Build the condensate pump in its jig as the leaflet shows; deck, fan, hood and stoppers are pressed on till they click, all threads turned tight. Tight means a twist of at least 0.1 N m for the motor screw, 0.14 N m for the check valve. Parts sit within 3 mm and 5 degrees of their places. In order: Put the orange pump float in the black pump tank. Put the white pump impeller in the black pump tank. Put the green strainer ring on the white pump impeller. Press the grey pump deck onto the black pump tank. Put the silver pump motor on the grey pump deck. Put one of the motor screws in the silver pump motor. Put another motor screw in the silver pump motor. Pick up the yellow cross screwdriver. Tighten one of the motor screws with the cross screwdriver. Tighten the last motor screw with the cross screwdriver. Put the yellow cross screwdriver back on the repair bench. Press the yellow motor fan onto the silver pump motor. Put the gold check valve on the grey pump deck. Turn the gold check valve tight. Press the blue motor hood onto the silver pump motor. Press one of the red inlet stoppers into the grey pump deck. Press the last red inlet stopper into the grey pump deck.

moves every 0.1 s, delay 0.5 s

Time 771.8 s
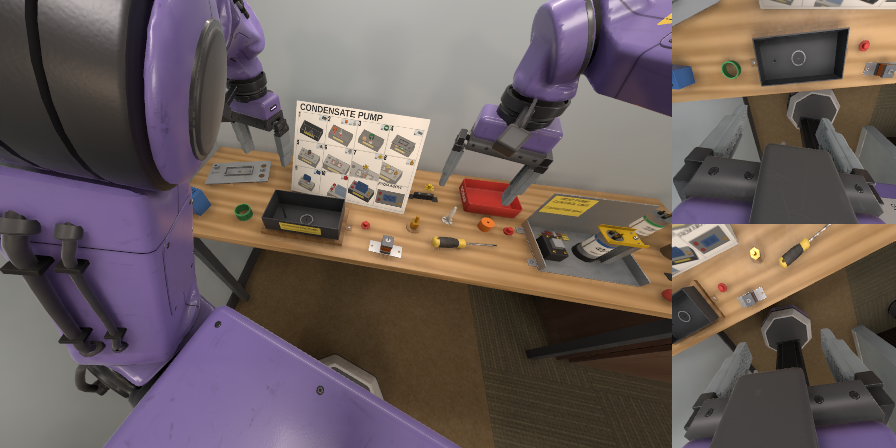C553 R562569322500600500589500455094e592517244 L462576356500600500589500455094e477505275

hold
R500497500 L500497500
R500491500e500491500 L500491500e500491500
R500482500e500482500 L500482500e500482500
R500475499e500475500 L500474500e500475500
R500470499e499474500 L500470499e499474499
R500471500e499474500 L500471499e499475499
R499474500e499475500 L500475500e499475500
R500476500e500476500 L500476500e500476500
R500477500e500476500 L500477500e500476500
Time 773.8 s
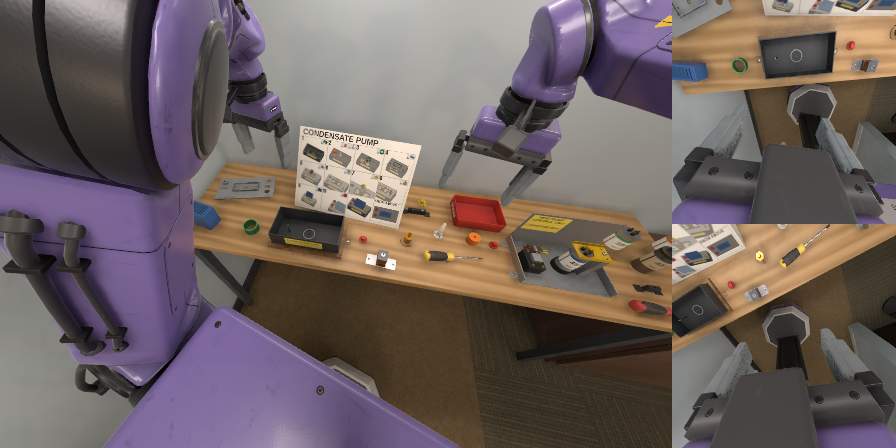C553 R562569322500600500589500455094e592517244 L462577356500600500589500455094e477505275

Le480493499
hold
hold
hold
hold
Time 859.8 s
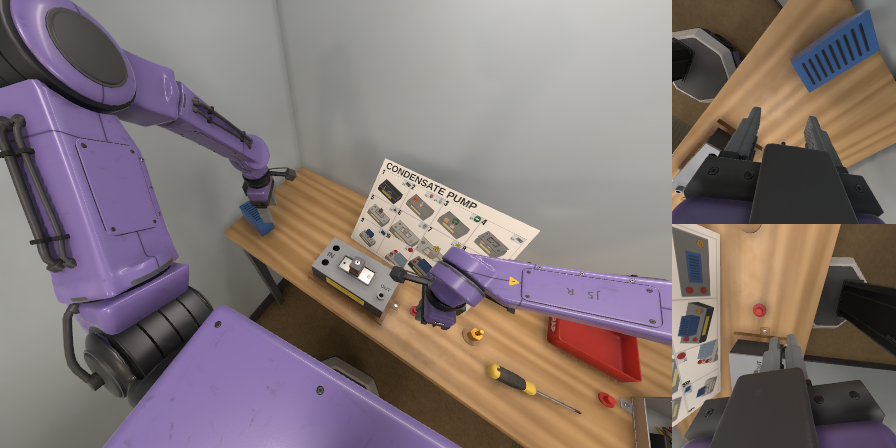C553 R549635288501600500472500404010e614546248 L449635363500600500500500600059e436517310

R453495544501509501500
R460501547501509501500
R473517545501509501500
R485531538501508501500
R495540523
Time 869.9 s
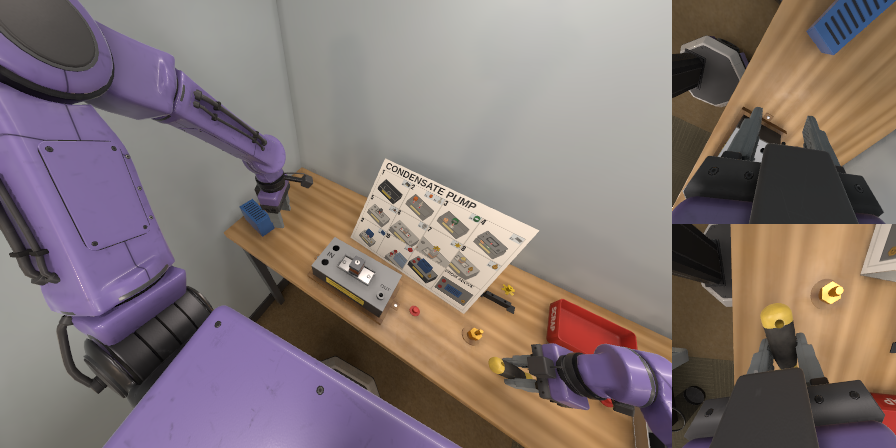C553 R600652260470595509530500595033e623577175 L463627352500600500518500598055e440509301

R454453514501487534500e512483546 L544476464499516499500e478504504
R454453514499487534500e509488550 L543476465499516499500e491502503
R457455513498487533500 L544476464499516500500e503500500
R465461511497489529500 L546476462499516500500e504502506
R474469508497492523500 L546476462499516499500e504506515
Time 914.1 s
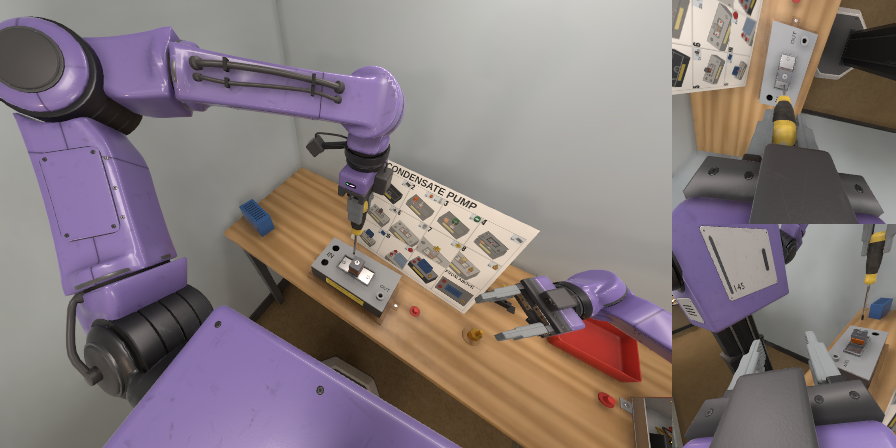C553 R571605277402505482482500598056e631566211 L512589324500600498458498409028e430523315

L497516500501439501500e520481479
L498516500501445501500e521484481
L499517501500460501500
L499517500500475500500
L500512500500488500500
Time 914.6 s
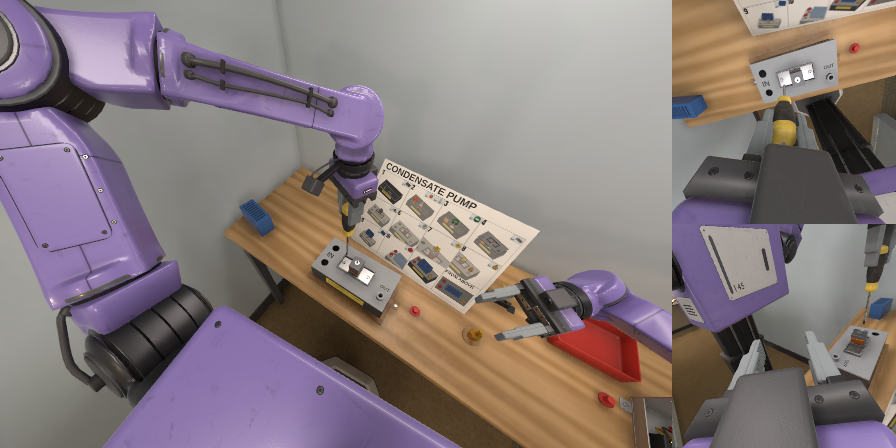C553 R571605277402506482482500598056e631566211 L508596328500600498559498419028e432515306

hold
hold
hold
L499500501
L498502501501500500500
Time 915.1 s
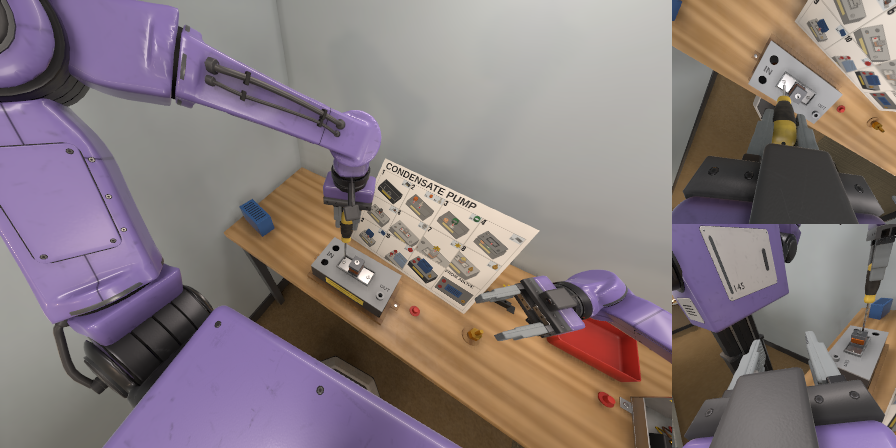C553 R571605277402505482482500598056e631566212 L507604328500600498599500484028e440508299

L498504501
L499505500
L500506499
L500506499500504500500
L500504500500522500500
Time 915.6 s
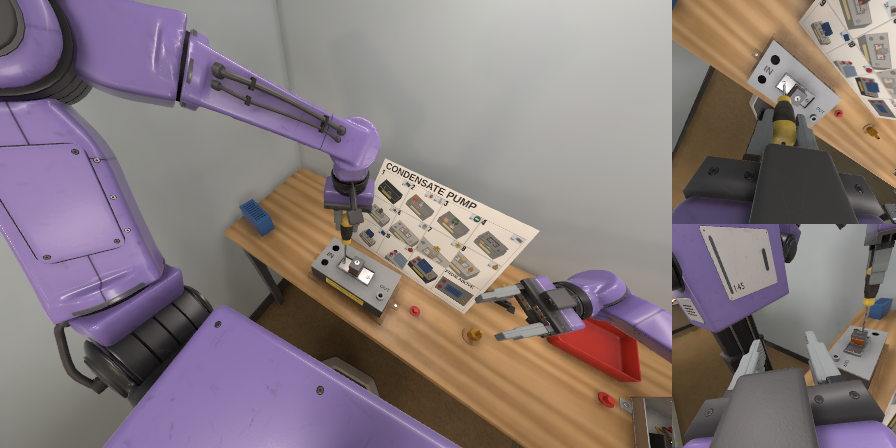C553 R571605277402506483482500598056e631566211 L507606328500600499599500488028e441508299

L501502499501543500500e483515520
L499503501500557499500
L499503500500561499500
L499503501499562499500
L501503499500562500500e484525523
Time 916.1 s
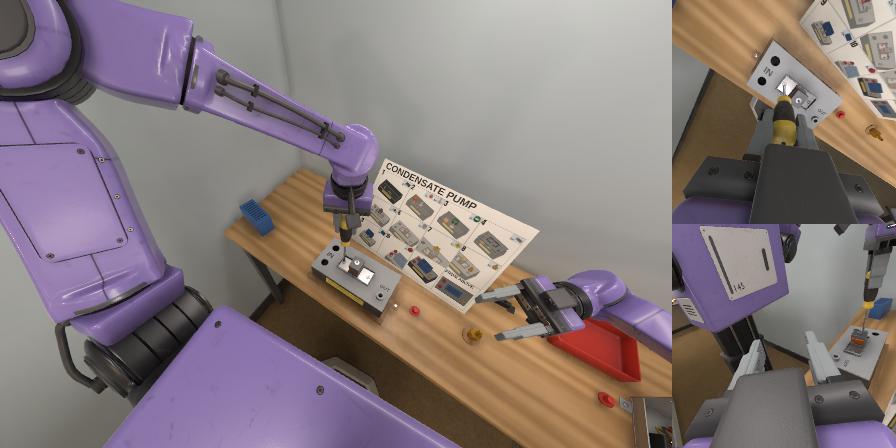C553 R571605277402506483482500598056e631566212 L507608328500600499599500484028e442508300

L501502499500562500500
L501502499500561500500
L501502500499561500500e487526519
L499502500499561499500
L499502500499562499500
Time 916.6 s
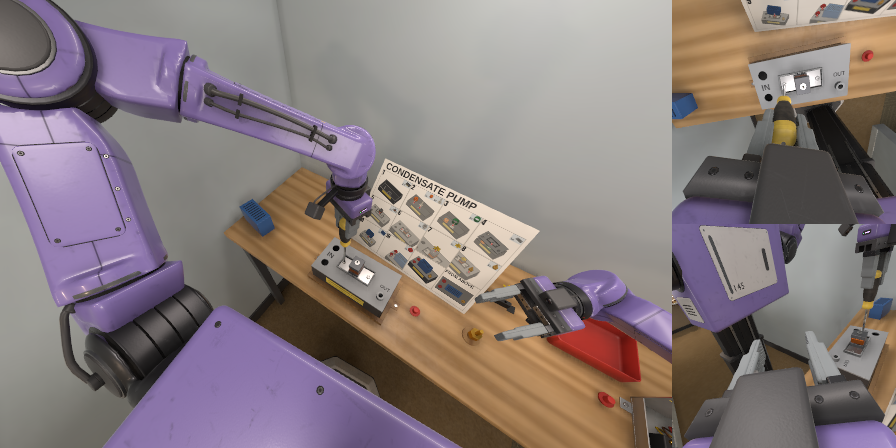C553 R571605277402506483483500598056e631566211 L507608328500600500548500412028e434517309

L499502500499562499500e490524513
L499502498500562500500
L499502498500561500500e492524512
L499502500499561500500
L498502500499562500500
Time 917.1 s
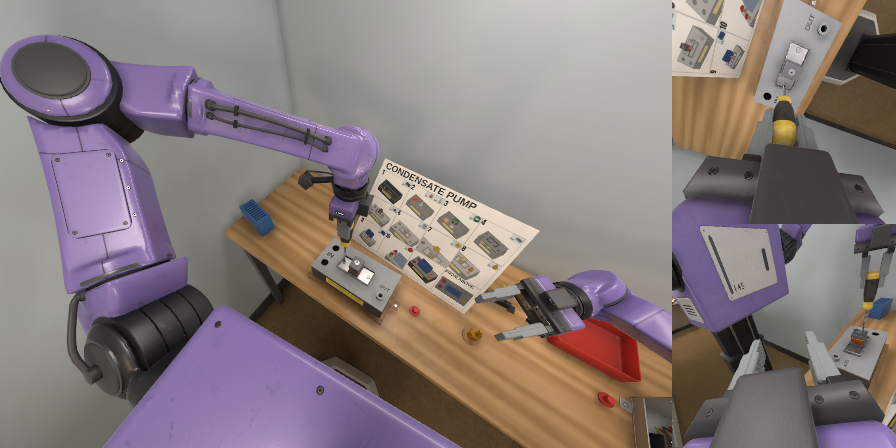C553 R571605277402506483483500598056e631566211 L507608328500600500452500412028e428528318

L498502500499562500500
L498502499500562500500e496522508
L499502499500561501500
L499502501499562501500
L499502501499562501500
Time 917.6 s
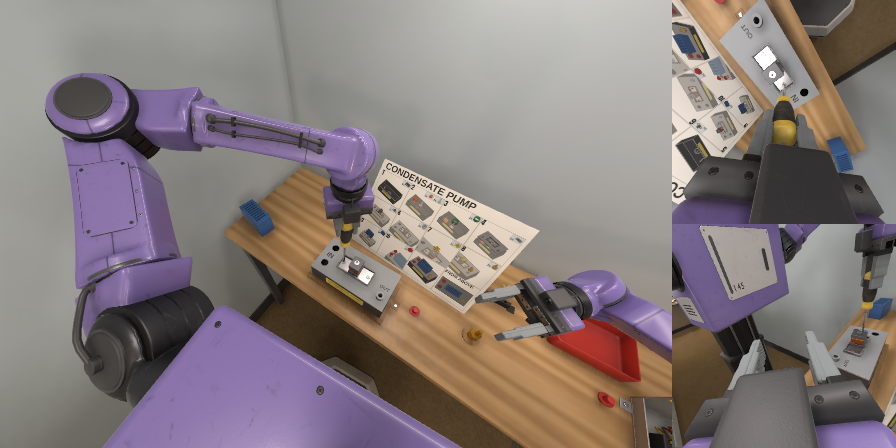C553 R571605277402506483483500598056e631566211 L507608327500600501400500493028e424538323

L498502502499562500500
L498502500500561500500e499519505
L499502500500561501500
L500502501500562501500
L500502501500558501500e501518505
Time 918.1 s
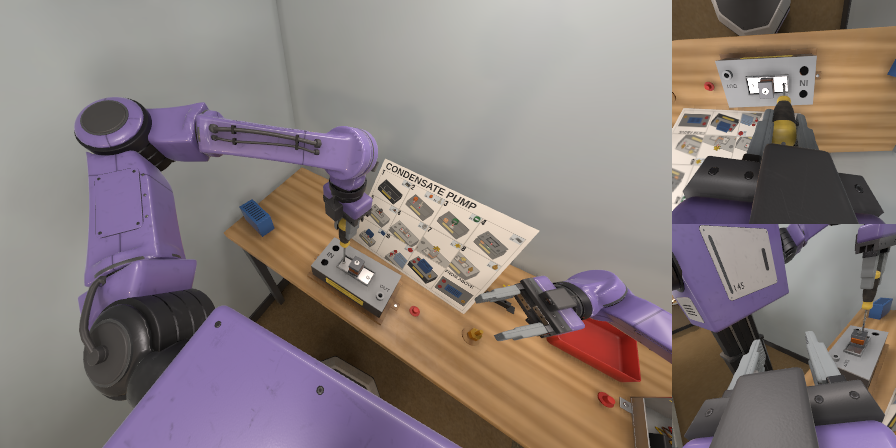C553 R571605277402506483482500598056e631566211 L506608328500600500441500580028e423547327

L500502501500539501500
L498502501500519500500
hold
hold
hold
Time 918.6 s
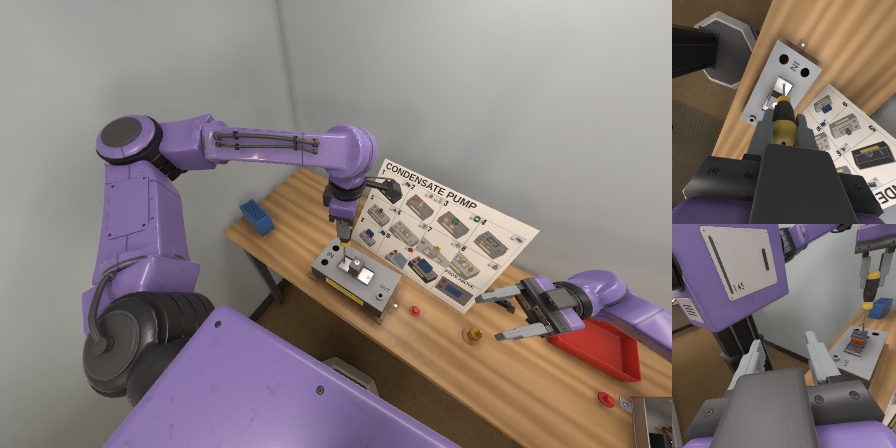C553 R571605277402506483482500598056e631566211 L506608328500600500535500594028e422554329

L500499500500496501500
L500496500500492501500
L500494500500491501500
L500494500500490501500
L499496500500475500500
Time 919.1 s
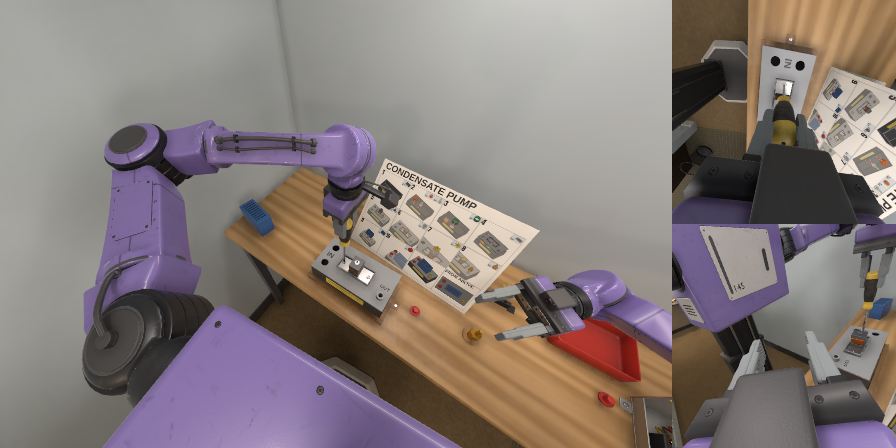C553 R571605277402506483483500598056e631566212 L506608328501600500558499582028e422558329

L500498500500457500500e499492498
L500499500500444500500
L501499499500441500500
L500499500500440500500
L500499500500441500500
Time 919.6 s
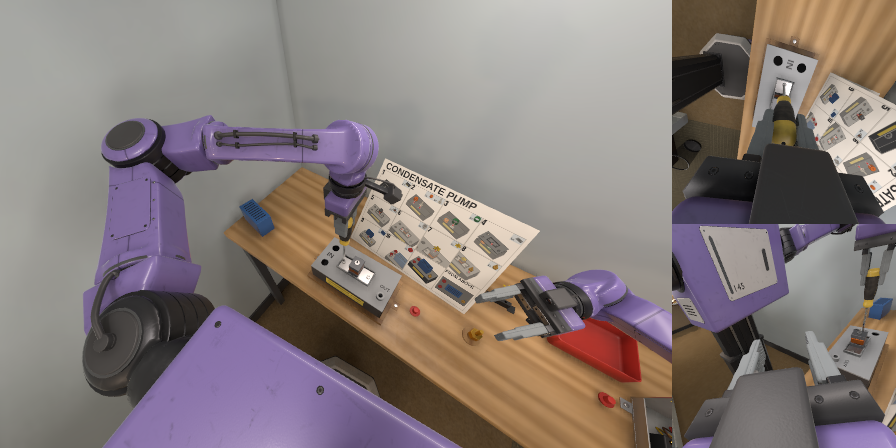C553 R571605277402506482482500598056e631566211 L506607328500600500546500589028e423556329

L500500500500440500500e500486495
L500500500500440500500
L500500500500440500500
L499499500500441500500
L499499500500441500500e502484493
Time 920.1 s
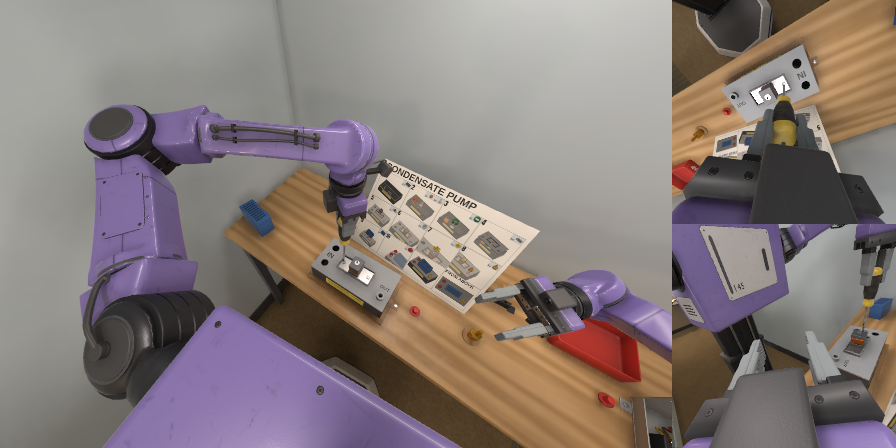C553 R571605277402506482482500598056e631566211 L506606328500600500459500591028e422549327

L500499499500440500500
L500500499500440500500
L500500500500440500500e505481491
L499499500500440500500
L500499499500440500500e506481490
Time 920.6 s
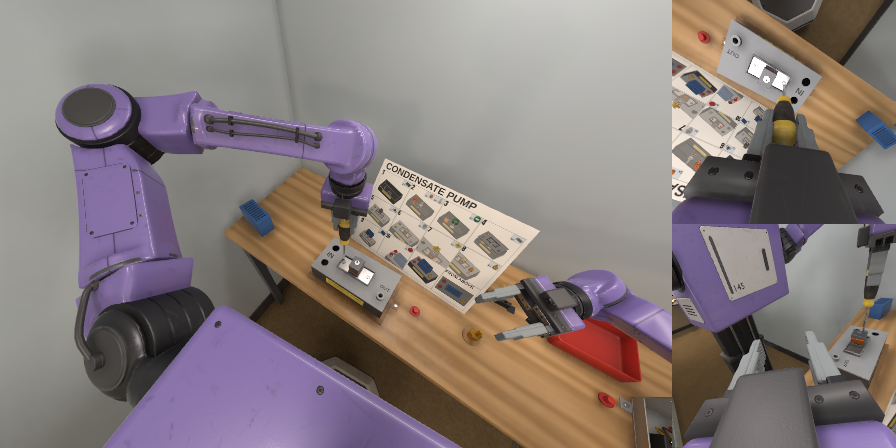C553 R571605277402505482482500598056e631566211 L506606328500600500401500517028e423542324

L500499499500440500500
L500500500499441500500
L499499501499441500500e509478485
L500499500500440500500
L500499500500440500500e512478483
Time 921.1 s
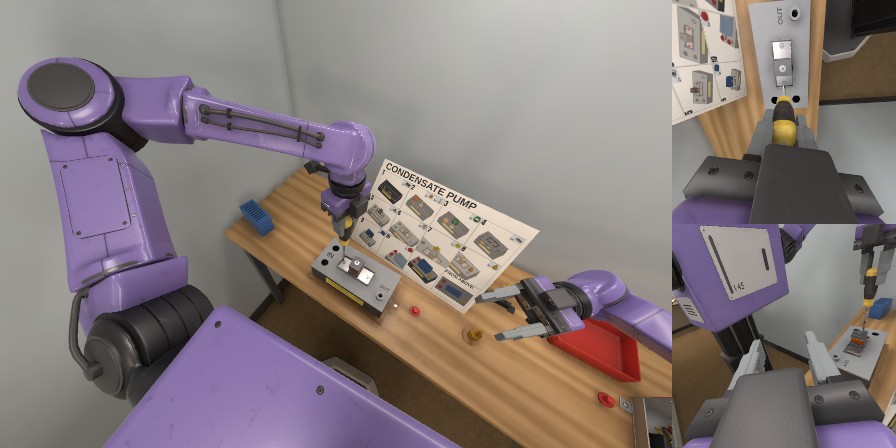C553 R571605277402505482482500598056e631566211 L506607328500600500432500427028e424533320

L500500500500440500500
L500500499500441500500e515479480
L500499500500440500500
L500499499500440500500
L501499500500440500500e521479475
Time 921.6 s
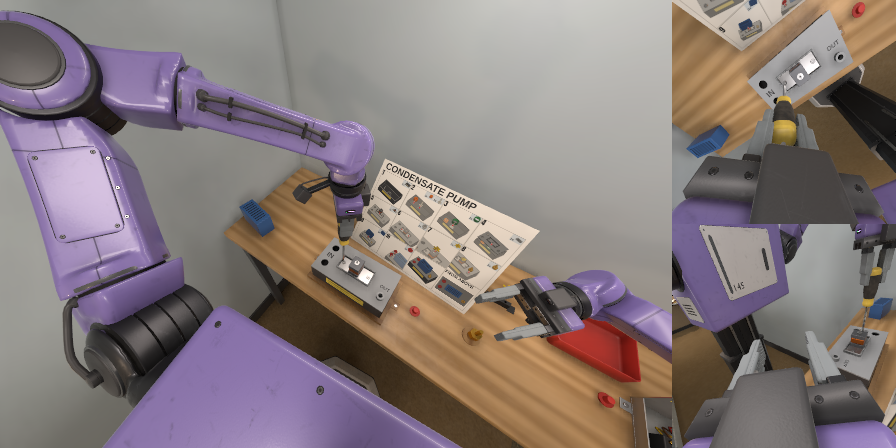C553 R571605277402505482482500598056e631566211 L506607328500600500523500403028e428523314

L500499500500441500500
L501499500500441500500
L500500501500441500500e524484473
L500500501500440500500
L499500500500440499500
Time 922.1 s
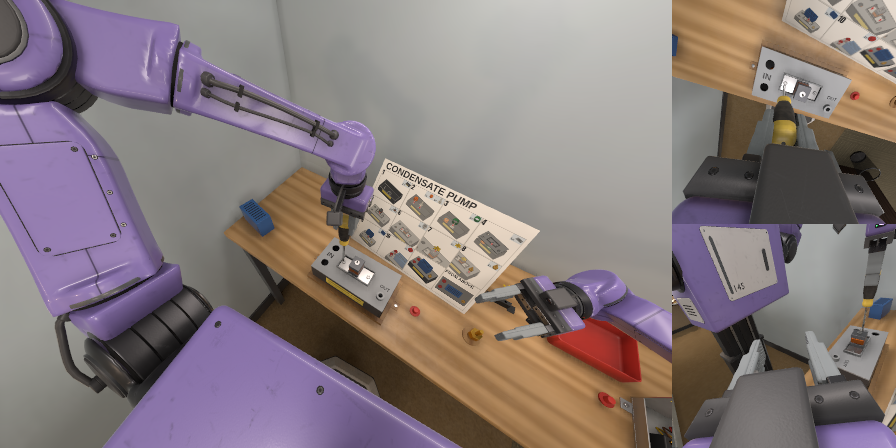C553 R571605277402506482482500598056e631566211 L506606328500600500594500465028e436512303

L499499500500444499500e524491474
L500499500500463500500
L499499500500483500500
hold
hold
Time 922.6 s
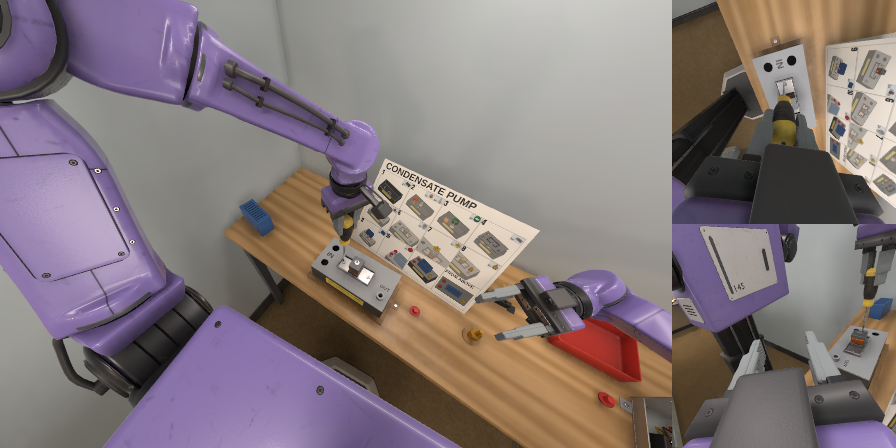C553 R571605277402506482482500598056e631566211 L506606328500600500581500558028e448504291

hold
L501502500
L501504499
L501506500
L500506500500501500500
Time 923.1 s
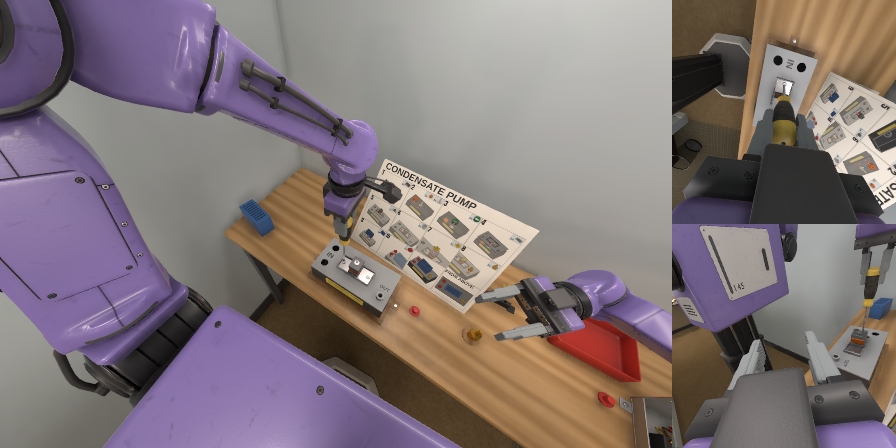C553 R571605277402505482482500598056e631566211 L506606328500600500549500587028e455501284

L499505500500507500500
L499502499500517500500
L499502500500535500500e483505517
L500502499500551501500
L500502499500561501500e471513531
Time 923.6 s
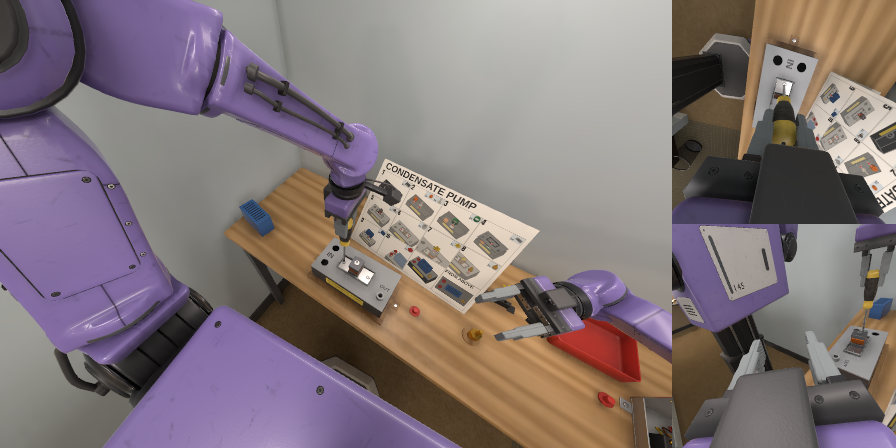C553 R571605277402506482482500598056e631566211 L506608328500600500549500587028e455502284

L498502500499564500500
L498502500499565500500
L498502500499565500500
L499502500499564501500e476523531
L499502500499564501500
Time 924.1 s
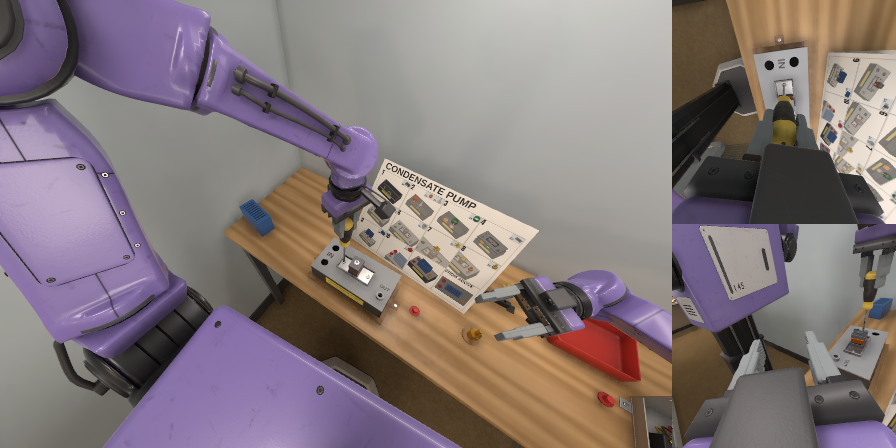C553 R571605277402506483483500598056e631566212 L506608328500600501585500553028e451503290

L498502500499564501500e480527529
L498502500499564501500
L498502499500564501500e485528524
L498502500500564501500
L498502500500565501500
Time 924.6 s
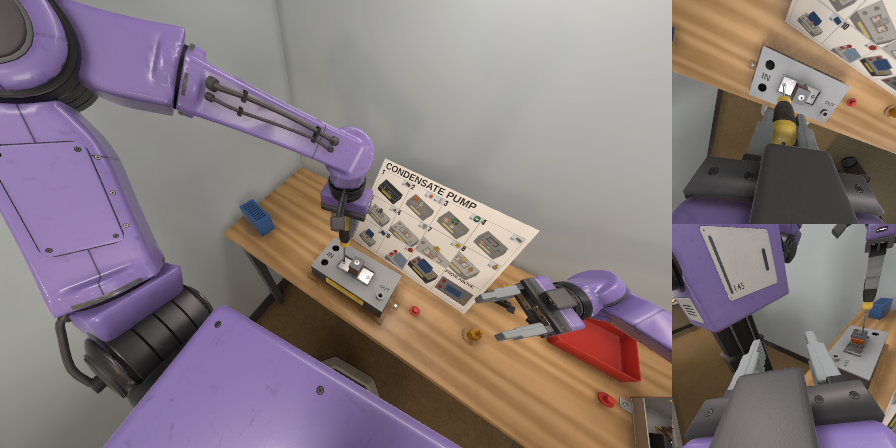C553 R571605277402506483483500598056e631566212 L506608328501600501589500453028e438511303

L500502500500565502500e492526518
L500502498501564502500
L499502500500564501500
L497502500500564500500
L499502500500564501500e494524513
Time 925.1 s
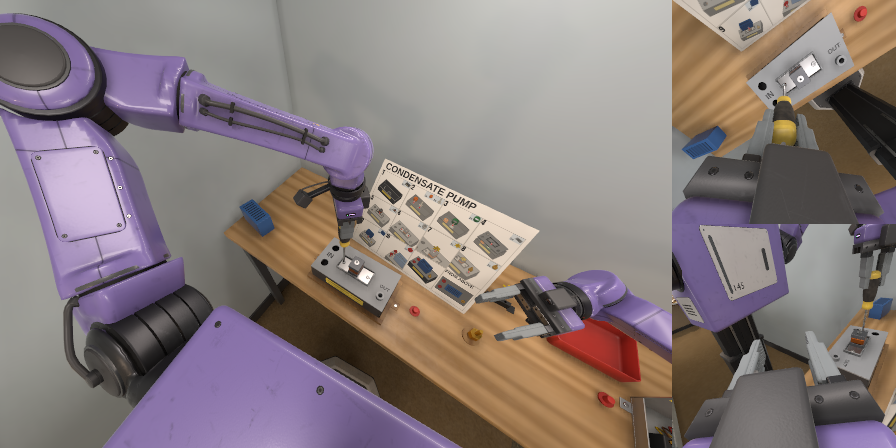C553 R571605277402506483483500598056e631566212 L506608328501600500505500400028e428523314

L499502500500564501500
L499502501500564501500
L499503500500565501500
L499503499501565501500e498519508
L499503499501564501500
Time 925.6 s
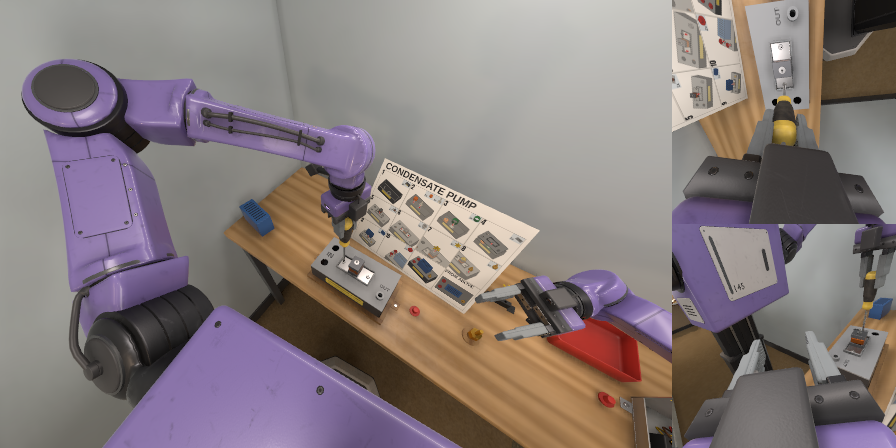C553 R571605277402506483483500598056e631566211 L506608328501600500416501445028e424534321

L499503500500564501500
L499503501500564501500
L499503501500564501500e498518506
L499503501500564501500
L499503501500564501500
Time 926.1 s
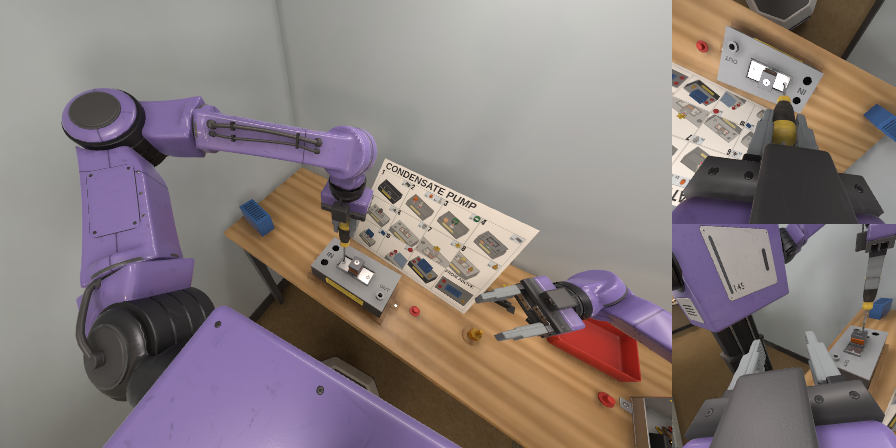C553 R571605277402506483483500598056e631566212 L507608328501600501411500545028e423543325

L499503501500565501500e500520506
L500503500500563501500e501525507
L500503500500552501500e503543509
Re500503500 L500503499500539501500e508560509
L498503499500530500500e512568506
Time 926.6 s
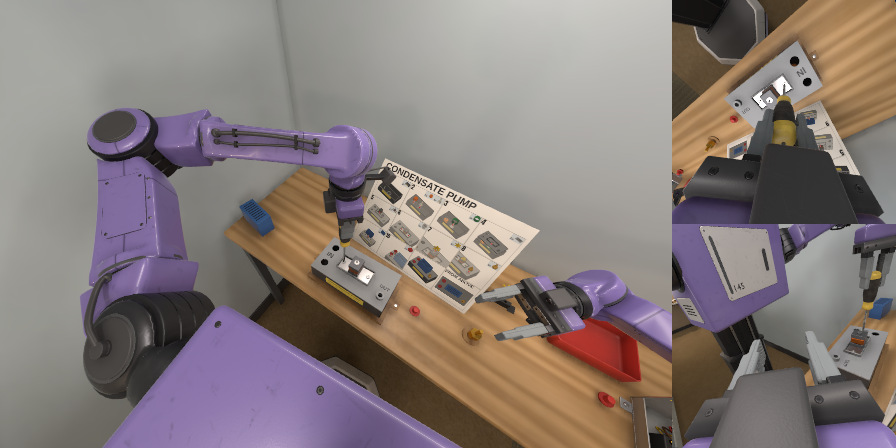C553 R571605277402506483482500598056e631566212 L506608328501600500493500600028e422551328

L498503500499528499500e513564501
L498503501499523499500e511548498
L500503500499514500500
hold
hold
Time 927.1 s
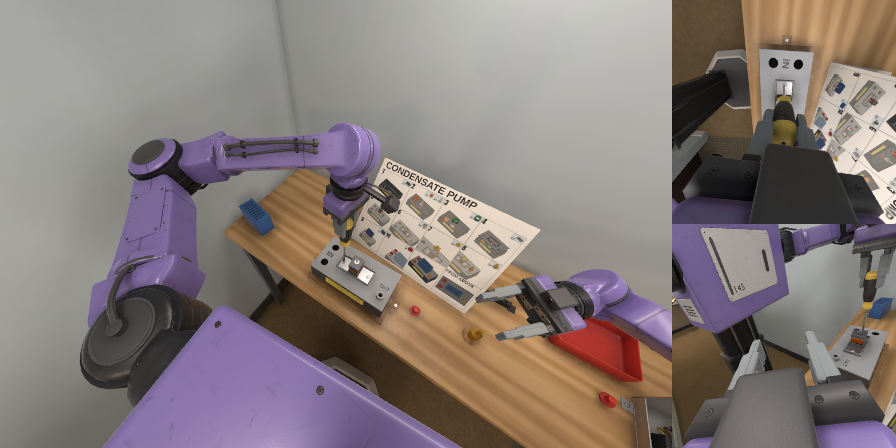C553 R571604277402506483483500598056e631566211 L507608328499600501570500571028e424565331

hold
L500499500499496500500
L500496500499493500500
L500494500499492500500
L500494499500490500500
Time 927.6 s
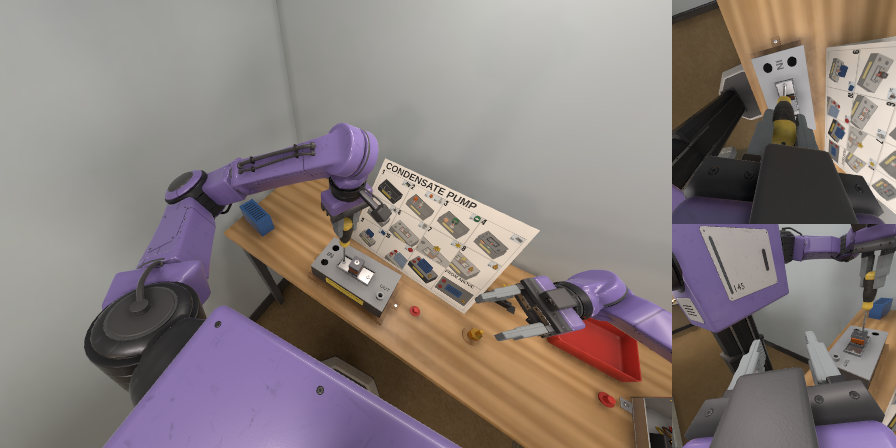C553 R571605277402506483482500598056e631566212 L506608328500600501586500552028e428584332

L500496499500475500500e497492501
L500498499500456500500e495489500
L500500500500444500500
L499499501500441499500
L499500500500441499500
L500499500500440500500e494482500
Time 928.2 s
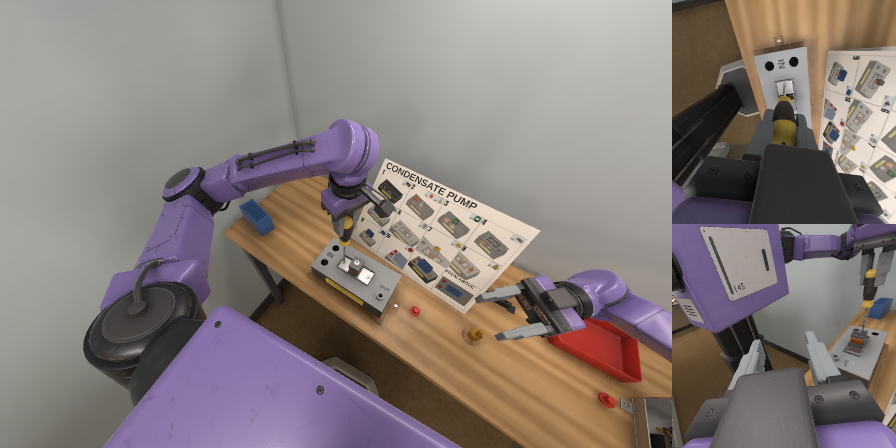C553 R571605277402506482482500598056e631566211 L506607328500600500580500560028e428581332

L500499499500440500500
L500499500500440500500e498486499
L500499500500441500500
L500500499500441500500
L500500500500440500500
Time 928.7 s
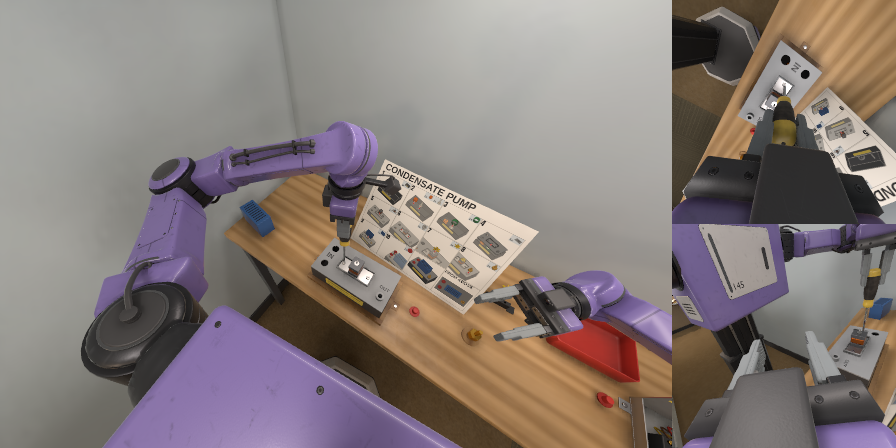C553 R571606277402505482482500598056e631566212 L506608328500600500509500600028e425575332

L500499500500440500500e499486498
L500499500500440500500
L500500499500441500500
L500499500500440500500
L500500499500440500500e499486497
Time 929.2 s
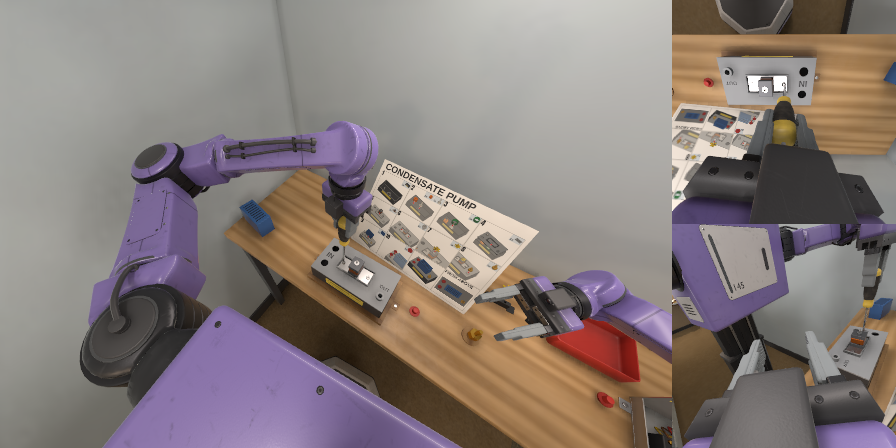C553 R571606277402505482482500598056e631566212 L506607328500600500422500563028e424567331

L500499500500440500500
L500500499500441500500
L501499500500440500500e499487497
L500500500500440500500
L500499501499440500500
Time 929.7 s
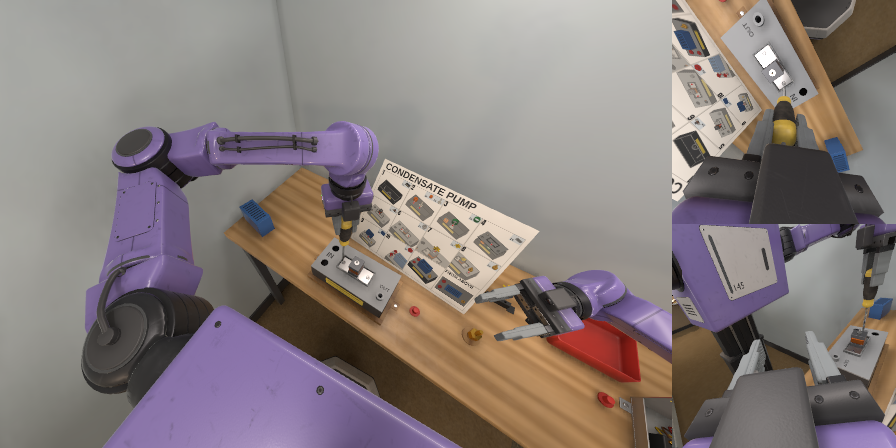C553 R571605277402506482482500598056e631566211 L506607328500600500404500471028e423559330

L499499500500440499500e499484494
L499499499500440499500
L500500499500441500500e500485495
L500499501499441500500
L500500501499440500500e502484494
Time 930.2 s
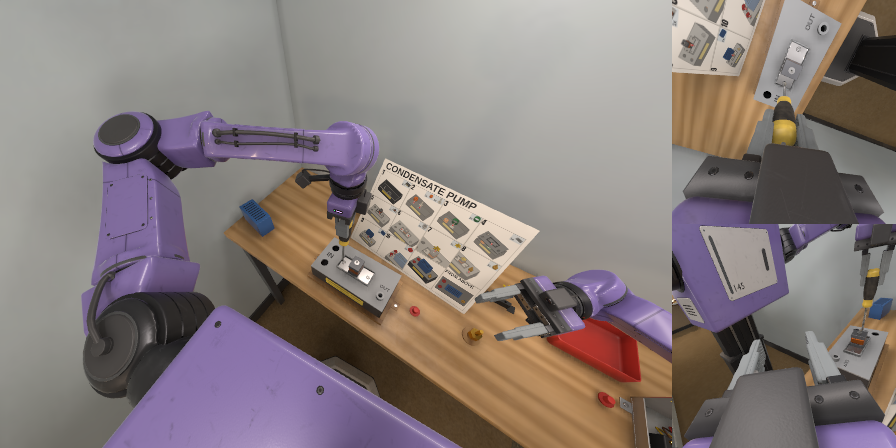C553 R571605277402506482482500598056e631566211 L506607328500600500472500404028e423552328

L500499500500440500500
L500499500500440500500e502484493
L500499500500440500500
L500500499500440500500e503483491
L500499500500440500500
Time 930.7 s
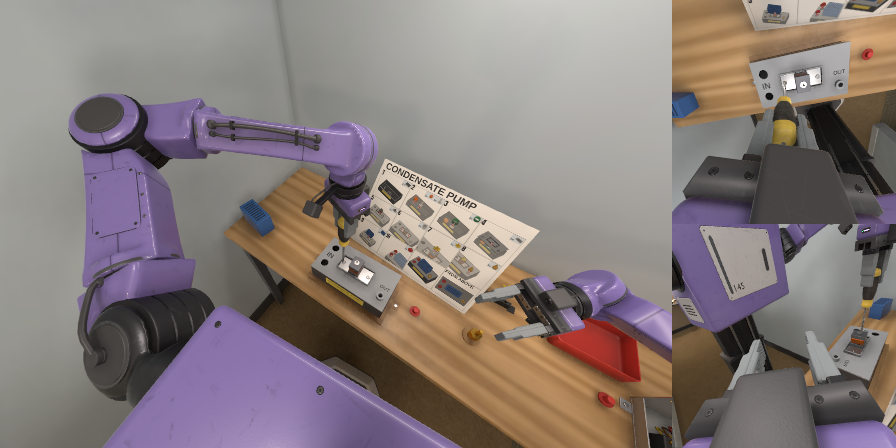C553 R571605277402506482482500598056e631566212 L506607328500600500564500423028e423544326

L500499500500444500500e504482490
L500499501500462500500
hold
hold
hold
